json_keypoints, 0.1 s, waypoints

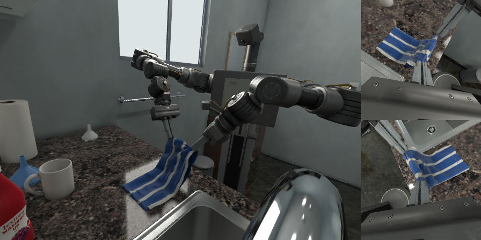R 542 -200 141, 30 49 -82, 85 -52 0, 3. L 576 -82 139, 6 -65 -76, -100 -9 0, 2. Camera 1088 99 396, -86 -41 -29, -45 89 7
{"right": {"points": [506.6, -259.7, 239.0, 532.5, -194.4, 141.0, 552.0, -206.3, 140.9]}, "left": {"points": [568.5, -4.1, 230.5, 564.4, -82.5, 139.1, 586.7, -80.5, 139.1]}}

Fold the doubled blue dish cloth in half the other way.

{"right": {"points": [505.7, -259.3, 238.5, 533.9, -194.9, 140.7, 551.3, -205.9, 140.6]}, "left": {"points": [568.6, -4.4, 230.4, 565.7, -82.7, 139.0, 585.6, -80.9, 139.0]}}
